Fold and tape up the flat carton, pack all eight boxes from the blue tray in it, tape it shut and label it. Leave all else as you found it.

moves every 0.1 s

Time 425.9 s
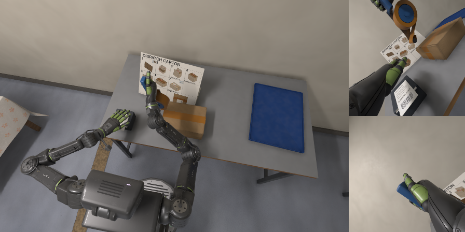C565 R453686383422483560562472573000t564597578i522543580m505541575r489539570l471544568e521758309 L419766354524592532446539426030t556396574i527357597m504347602r482355598l460377585e325741289

R501482498e502482501 L501483499e500484500
R501475499e501476502 L501476499e500480501
R501472499e501473503 L500473499e500478501
R500476498e501476502 L501476498e500480501
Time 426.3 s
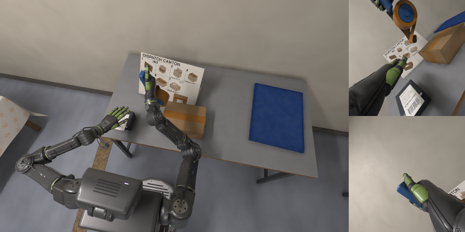C565 R453676383422483560562472573000t564597578i522543580m505541575r489539570l471544568e521749310 L419756354524592532446539426030t556396574i527357597m504347602r482355598l460377585e325732289

R501480498e502479500 L501480498e500482500
R501479498e502479500 L501480499e500481500
R501478499e502478500 L500479499e500480500
R501480499e502479500 L500480499e500480500
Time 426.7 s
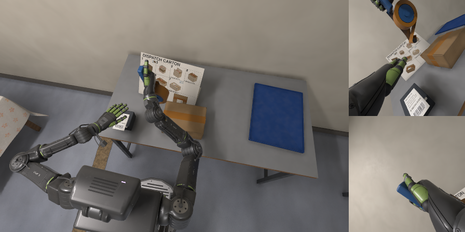C565 R453668383422483560562472573000t564597578i522543580m505541575r489539570l471544568e521740310 L419747354524592531446539426030t556396574i527357597m504347602r482355598l460377585e325724289

R501485498e502483498 L501486498e500482499
Re502491498 L501493499
Re502497500
Re502499501
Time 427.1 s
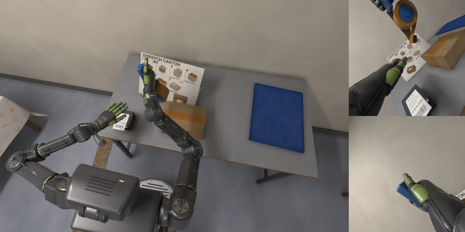C565 R453666383422483560562472573000t564597578i522543580m505541575r489539570l471544568e521737309 L419745354524592531446539426030t556396574i527357597m504347602r482355598l460377585e325719289

Re501498501
Re501497501
Re502497501
Re502497501
Re502497501 B500499500
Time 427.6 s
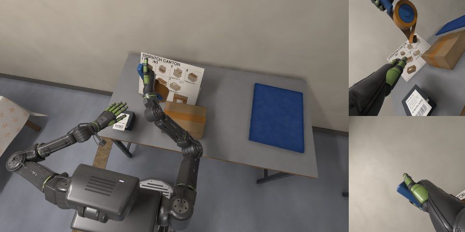C565 R453666383422483560562472573000t564597578i522543580m505541575r489539570l471544568e521737309 L419745354524592532446539426030t556396574i527357597m504347602r482355598l460377585e325719289

Re502498501 B499494500
Re502498501 B497486501
Re501498501 B496475502
R506497496500500500500e501497501 B494465502
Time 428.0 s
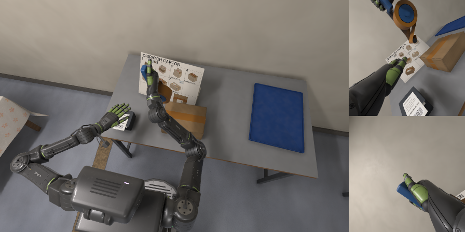C565 R459666381421483559562472574000t564597578i522543580m505541575r489539570l471544568e527737308 L425745351524592532446540426030t556396574i527357597m504347602r482355598l460377585e330720287

Re500497501 B492457503
R503498498 B491450503
L500499498 B490444504
B489439504
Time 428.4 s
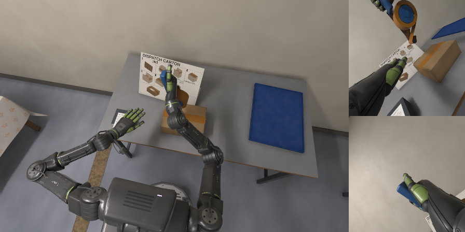C565 R480666373421482559561472574000t564597578i522543580m505541575r489539570l471544568e546737301 L446745343523592532447539425030t556396574i527357597m504347602r482355598l460377585e350720279

B489435504
B489433504
B488433505
B488434505
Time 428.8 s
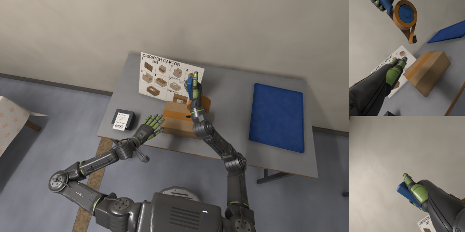C565 R507666364420482557560472575000t564597578i522543580m505541575r489539570l471544568e573737293 L473745334523592532448539424030t556396574i527357597m504347602r482355598l460377585e377719268

B489436504
B490440504
B490446504
B491452503
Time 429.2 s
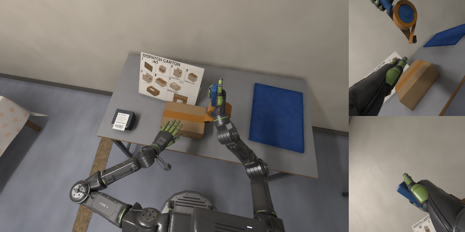C565 R530666356419482556559472576000t564597578i522543580m505541575r489539570l471544568e597737286 L496745326522592532448539424030t556396574i527357597m504347602r482355598l460377585e402719258

B493460503
B495469502
B496478501
B498488501
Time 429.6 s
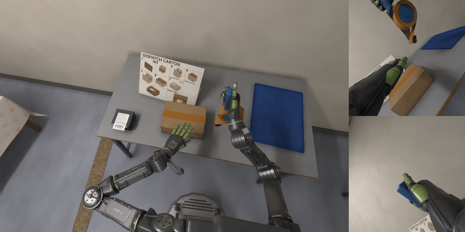C565 R542666352419482556559472576000t564597578i522543580m505541575r489539570l471544568e611737282 L508745322522592533449539424030t556396574i527357597m504347602r482355598l460377585e415719253

hold
hold
hold
hold
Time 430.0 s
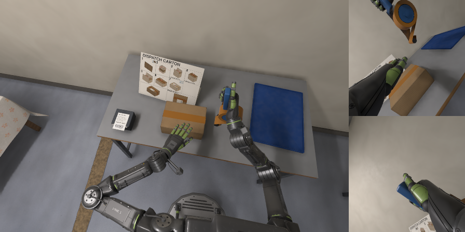C565 R540666353419483556558472576000t564597578i522543580m505541575r489539570l471544568e611737282 L507745322522592533449539423030t556396574i527357597m504347602r482355598l460377585e416719252

hold
hold
hold
hold
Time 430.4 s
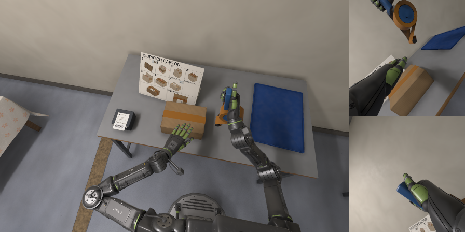C565 R541666352419482556559472576000t564597578i522543580m505541575r489539570l471544568e611737282 L508745322522592533449539424030t556396574i527357597m504347602r482355598l460377585e416719253

hold
hold
R510510494491498494500e524489500
R519523489482496489500e543481497
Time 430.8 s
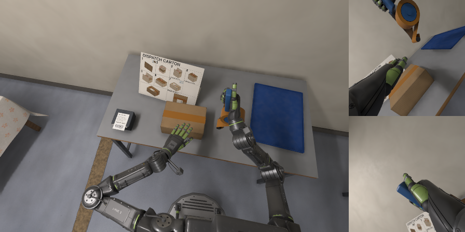C565 R542669351417491556556476579000t564597578i522543580m505541575r489539570l471544568e615735282 L507745322522592532449539423030t556396574i527357597m504347602r482355598l460377585e416719252

R524528487478494487500e547479494
R522529487478492487500i500499496e541480492
R521532489480488487500e542485487
R521532489483484488500e543488482
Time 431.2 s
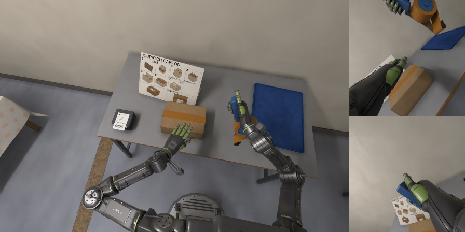C565 R551685346411520541541493591000t564597578i521543580m505541575r489539570l471544568e633729278 L507745322522592533449539424030t556396574i527357597m504347602r482355598l460377585e416719252

R523534489487480490500e541494477
R525535489490478493500e537499474
R525537490493477496500e530505474
R525537489496475498500
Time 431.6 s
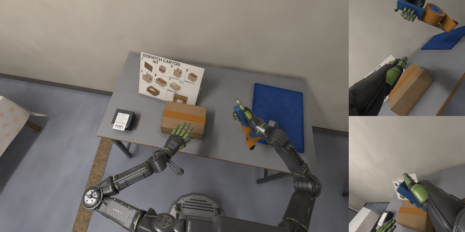C565 R561702340405530508509504600000t564597578i521543580m505541575r489539570l471544568e648729267 L507745322522592533449539424030t556396574i527357597m504347602r482355598l460377585e416719252

R524537489502476502500
R522536490508479506500
R519539491509482508500
R515540492508484507500
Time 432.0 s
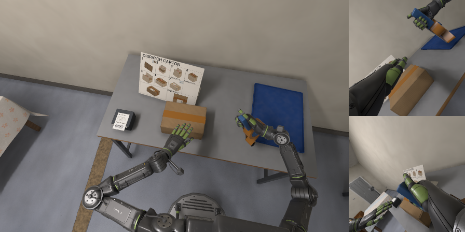C565 R570718335404520481479493598000t564597578i521543580m505541575r489539570l471544568e649742257 L508745322522592533449539424030t556396574i527357597m504347602r482355598l460377585e416719252

R508543494505490503500
R501542495502495499500
R493535490500490493500
R486527485498483488500
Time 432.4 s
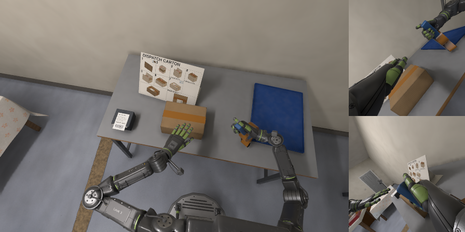C565 R569735332408522467465492593000t564597578i521543580m505541575r489539570l471544568e644751254 L508745322522592533449539424030t556396574i527357597m504347602r482355598l460377585e416719252

R484520483498479486500
R484518481497478486500
R487516479498478485500
R489517476499478485500
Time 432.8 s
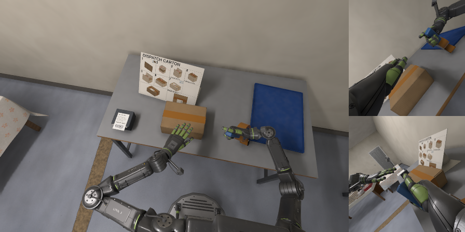C565 R564745322429535439436505577000t564597578i521543580m505541575r489539570l471544568e639747263 L507745322522592533449539423030t556396574i527357597m504347602r482355598l460377585e416719252

R492517475500478485500
R494518474500478485500
R497519474501479485500e493487514
R501520473502479485500e496487511
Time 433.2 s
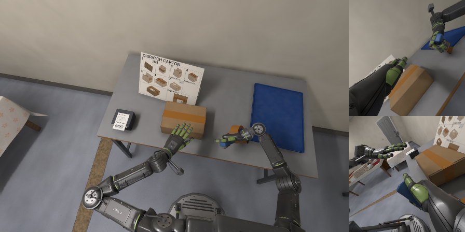C565 R562754310460545420417521552000t564597578i521543580m505541575r489539570l471544568e635743269 L507745322522592533449539423030t556396574i527357597m504347602r482355598l460377585e416719252

R505519473502479485500e495489510
R507519472502479485500e494493507
R510520473503479484500e495494506
R514520475505479485500e497494505
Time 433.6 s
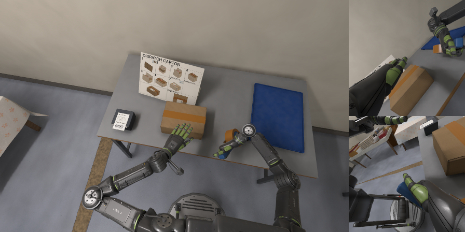C565 R567764298498551414411539525000t564597578i521543580m505541575r489539570l471544568e633740272 L507745322522592533449539424030t556396574i527357597m504347602r482355598l460377585e416719252

R517521475505478485500e502489504
R519522476505479485500e505483506
R523523479505480485500e508480505
R526523481506480486500e508479505
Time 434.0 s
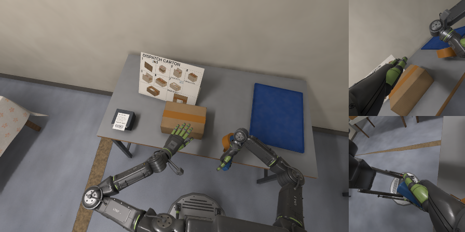C565 R578774289535552422418557501000t564597578i521543580m505541575r489538569l471544568e634734275 L507745322522592533449539424030t556396574i527357597m504347602r482355598l460377585e416719252

R526522483506480486500e505481505
R525520485506481487500e502487504
R522517489506484490500e503495500
R519515493505488493500e504498498
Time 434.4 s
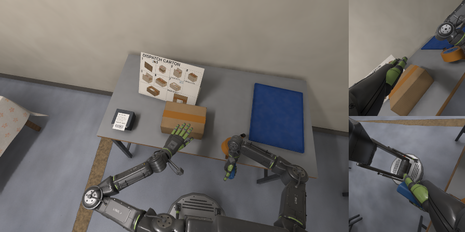C565 R589783284563548439432572487000t564597578i521543580m505541575r489538569l471544568e635728276 L507745322522592533449539424030t556396574i527357597m504347602r482355598l460377585e416719252

R517513495504491495500
R516512496504493496500r500501495l500500498
R516512497504493496500
R515511498504493496500
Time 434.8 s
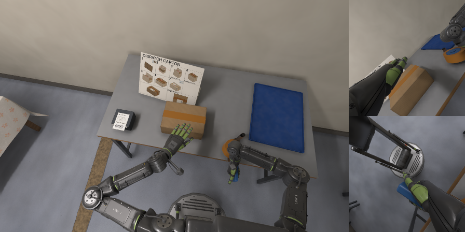C565 R596789283574546450440579484000t564597578i521543580m505541575r489538569l471544568e637728275 L507745322522592533449539424030t556396574i527357597m504347602r482355598l460377585e416719252

R514510498503494497500l500500498
R514510498503494497500
R514511497503493497500
R513510497503493497500r500501496l500500499
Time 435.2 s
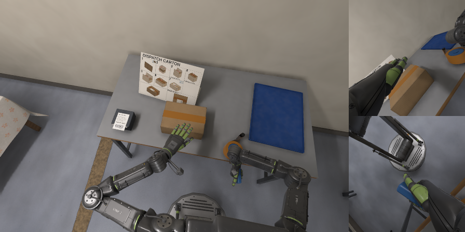C565 R602794283581544461447583484000t563597578i521543580m505541575r489538569l471544567e639729274 L507745322522592533449539424030t556396574i527357597m504347602r482355598l460377585e416719252

R508506498501496498500i500503505m500504507r500504507l500502505
Ri501519518m500520526r499518523l499512517
Ri501530522m500538534r498533532l497522521
R501498499499500501500i502534517m500537526r498530524l497523516
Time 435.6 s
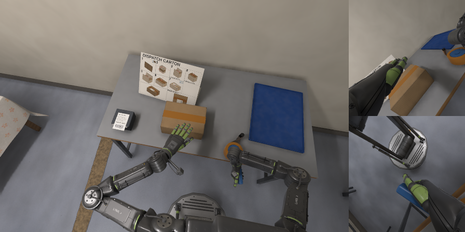C565 R604795283583543463449584483000t564596580i522565601m505567606r488561598l470559587e639729274 L507745322522592533449539423030t556396574i527357597m504347602r482355598l460377585e416719252

Ri501523508m500523510r499520512l498514507
R501499499i500511502m500511502r500512505
Ri500502500m500504501r500507503
hold
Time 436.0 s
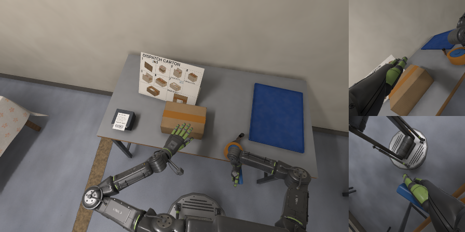C565 R604794283582543463448584483000t564596580i523581605m505584611r487578606l468568591e639729274 L507745322522592533449539424030t556396574i527357597m504347602r482355598l460377585e416719252

hold
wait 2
R503500499
hold
hold
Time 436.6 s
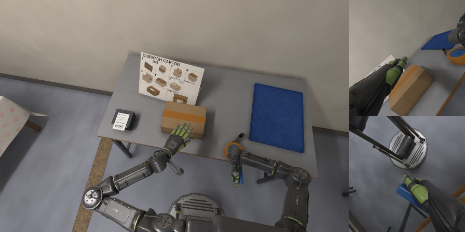C565 R604795283582543463448584483000t564596580i523581605m505584611r487578606l468568591e639729274 L507745322522592533449539424030t556396574i527357597m504347602r482355598l460377585e416719252

R494501494 L497495500501498500500
R485501489 L493491502501496500500
R474500491 L490490502501495500500
R467495496e477501513 L490490502501495500500
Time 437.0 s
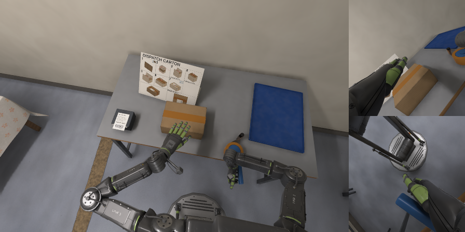C565 R596795280582543463448584483000t564596580i523581605m505584611r487578606l468568591e636731275 L504742323520591535454541421030t556396574i527357597m504347602r482355598l460377585e415717251

R469480499e478483518 L490491502501495499500
R477463501e485465519 L490490502502495499500
R489449502e494451516 L491490502502495500500
R498442501501501501500e502445510 L492490502501496500500
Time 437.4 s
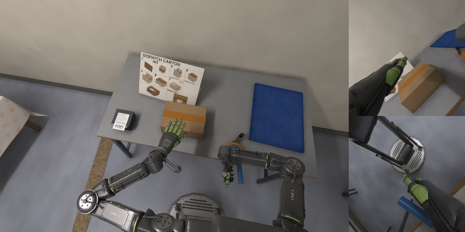C565 R588778281582543464448584483000t564596580i523581605m505584611r487578606l468568591e629718283 L499738324519591538460543419030t556396574i527357597m504347602r482355598l460377585e414715249

R504442503503503502500e510447502 L491490502501496500500
R508448505507506503500e519458493 L491490502502495500500
R516458511514513507500e533468482 L491490502502495500500
R524468516521519511500 L491490502501495500500
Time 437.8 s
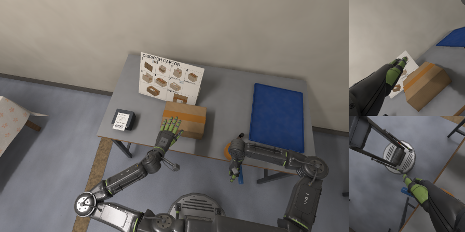C565 R592758285573556461441580504000t564596580i523581605m505584611r487578606l468568591e638699280 L495734326516590541466544417030t556396574i527357597m504347602r482355598l460377585e413712247

R528472518525521512500 L491490502501495500500
R528474517526521512500 L492490502501495500500
R526474516525521512500 L490490502501495500500
R526474515525521512500 L489491502501495500500
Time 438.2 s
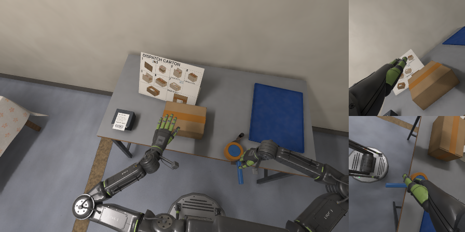C565 R603748293548582468437558552000t564596580i523581605m505584611r487578606l468568591e658693261 L490730327514589543472546415030t556396574i527357597m504347602r482355598l460377585e412710245

R527474515526521512500 L490491502502495500500
R527475515526521512500 L491490502502496499500
R526476515525521512500 L491490502501496499500
R526476514525521512500 L490490503501495500500
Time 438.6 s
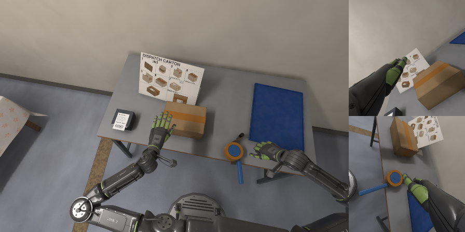C565 R613738301525597492452520586000t564596580i523581605m505584611r487578606l468568591e671695239 L486727329512588546479548415030t556396574i527357597m504347602r482355598l460377585e412708243

R526476514526521512500 L490490503501495500500
R525476514526521512500 L490491502501495500500
R525477513525521512500 L490491502501495500500
R525478513525521512500 L490490503502495500500
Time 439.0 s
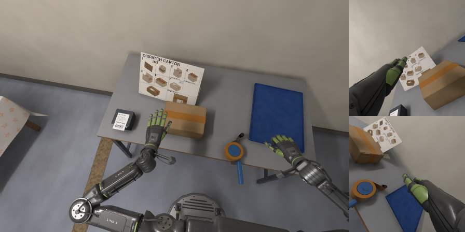C565 R624728308509597524483477596000t564596580i523581605m505584611r487578606l468568591e676699220 L482723330508587548485549414030t556396574i527357597m504347602r482355598l460377585e411707243

R524478514526521512500 L490490503502495500500
R521479513524519511500 L490492502501496500500
R513487508515512507500 L494495501
L498498500500499500500
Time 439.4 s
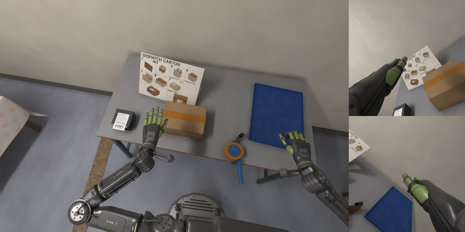C565 R631721314505587549508451587000t564596580i523581605m505584611r487578606l468568591e677702211 L478720331506587550489550414030t556396574i527357597m504347602r482355598l460377585e411706242

hold
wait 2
R500499499
L500499500
hold
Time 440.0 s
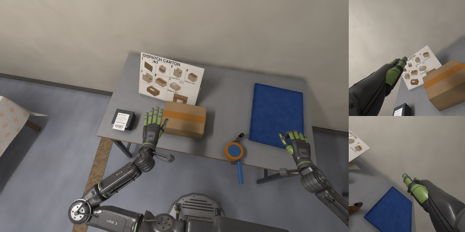C565 R631721314506587549508451587000t564596580i523581605m505584611r487578606l468568591e677702211 L478720332506587550490550414030t556396574i527357597m504347602r482355598l460377585e411706242

hold
hold
Lt503501501i500501502
Lt518519511i498509510m500507506r501502502
Lt521547530i496519518m500519515r502511510l502503504
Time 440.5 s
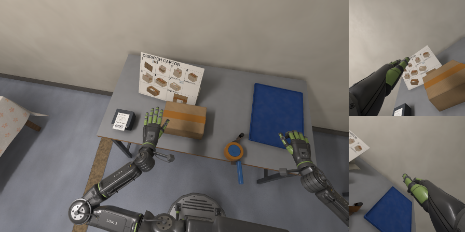C565 R631721314506587549508451587000t564596580i523581605m505584611r487578606l468568591e677702211 L478720332506587550490550414035t567406581i526362603m504351606r482357599l460377585e411706242

Lt500575543i495528521m499534520r504521517l505506508
Lt457590540i496526517m499533516r504526518l509513513
Lt441571522i498519510m500523509r503520511l509515513
Lt459540505m500514503r502517507l506510508
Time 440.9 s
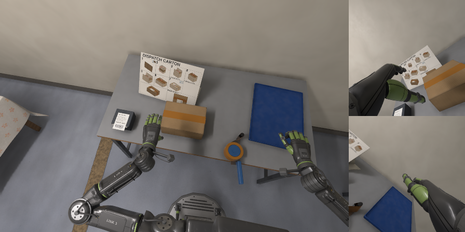C565 R631721314506587549508451587000t564596580i523581605m505584611r487578606l468568591e677702211 L478720332506587550490550414096t529501626i521392623m504388625r487385618l470392600e411706242

Lt483519497r501510504l503505504
Lt491507498l501502502
L512501497499502500500t493488500i500512502m500513500r500514501l502510506
L533504492498507501500t495490501r500513500
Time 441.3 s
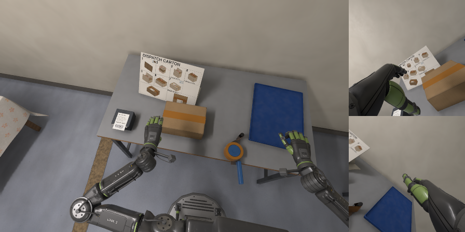C565 R631721313506587549508451587000t564596580i523581605m505584611r487578606l468568591e677702211 L482721331507587549487549414088t515504625i521401626m504400626r488400622l472401605e412707244

L548506488497511502500t499487500i500513500m500511499r500511500l501510505
L552506487496512503500t500490500i500509500m500511500r500511500l500512503
L553506487496512503500t500489500i500510500m500512500r500512500l500512502e527523547
L552506487496511502500t500489500i500511500m500512500r500511500l500506501e531518546
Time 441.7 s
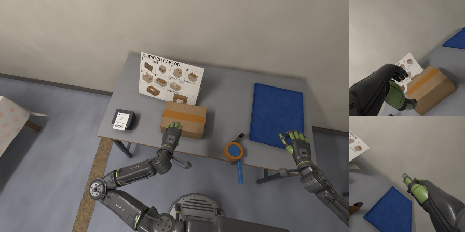C565 R631721314506587549508451587000t564596580i523581605m505584611r487578606l468568591e677702211 L505724325511590542471544415061t515491625i521415626m504415625r488415622l473417609e421719262

L551505487496511502500t500496500i500509500m500505500r500505500l500504500e534515544
L551506486496512502500t500497500i500504500m500505500r500505500e538512541
L551506486496512502500t500501500m500501500
L551506487496512503500t500489499i500505499m500504499
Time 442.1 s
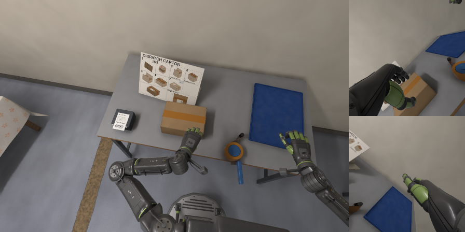C565 R631721314506587549508451587000t564596580i523581605m505584611r487578606l468568591e677702211 L527727319515593534455537419051t515487625i521421626m504420625r488420622l473419609e437725280

L551506487496511503500t500498500i500501500m500502500
L551505486496511502500t501488498i500507499m500505499
L551505486496511501500t500503500i500498500m500500501
L551506487497512502500m500499500
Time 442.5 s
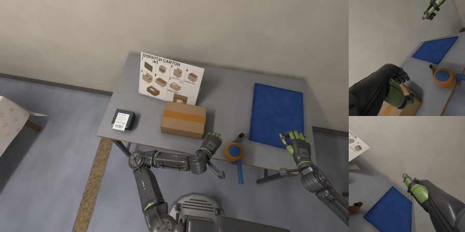C565 R631721314506587549508451587000t564596580i523581605m505584611r487578606l468568591e677702211 L550730313516595526440530426041t515480624i521424625m504423625r488421622l473419609e458727293

L550506487497512502500e544498516
L550505487496511502500m500499500e543496514
L550505486496511501500
L550506486496512501500t500501500
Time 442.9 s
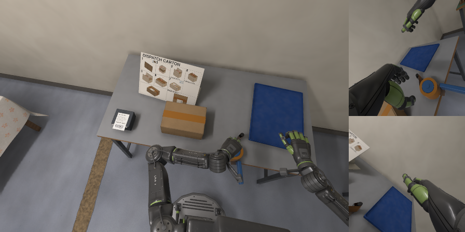C565 R631721314506587549508451587000t564596580i523581605m505584611r487578606l468568591e677702211 L573733307516597517427524436047t515484624i521422625m504421625r488421622l473419609e477726299

L549507487496512502500
L547509488496511502500
L539516490497514502500
L527527493497519504500
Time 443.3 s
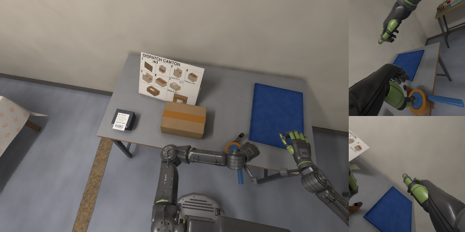C565 R631721314505587549508451587000t564596580i523581605m505584611r487578606l468568591e677702211 L592740302514599509414516451048t515485624i521422625m504421625r488421622l473419609e494726300

L515538496497524506500
L505547499497527506500
L500552501498529506500
L498554501498529507500
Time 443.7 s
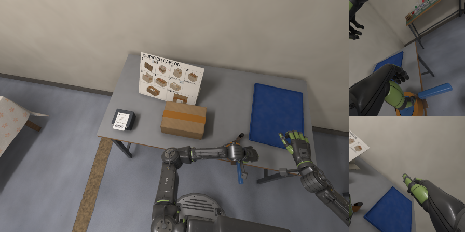C565 R631721314506587549508451587000t564596580i523581605m505584611r487578606l468568591e677702212 L595760301504600501401504490048t515485624i521422625m504421625r488421622l473419609e495732298

L499541500498522506500
L499519499499510502500
hold
hold
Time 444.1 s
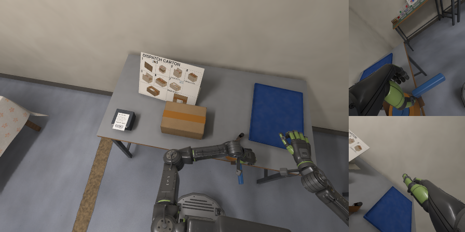C565 R631721314505587549508451587000t564596580i523581605m505584611r487578606l468568591e677702211 L595769301501600500400501504048t515485624i521422625m504421625r488421622l473419609e497735296

L498498500500500500500
hold
hold
L500512499
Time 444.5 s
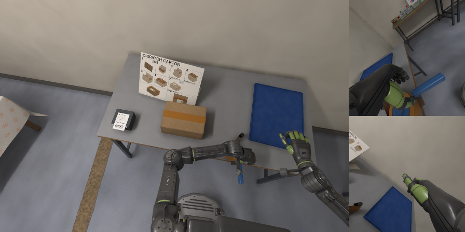C565 R631721314505587549508451587000t564596580i523581605m505584611r487578606l468568591e677702211 L595769301501600500400501504048t515485624i521422625m504421625r488421622l473419609e497735296

L500524500
L499529500
L500528500e501510495
L500528500
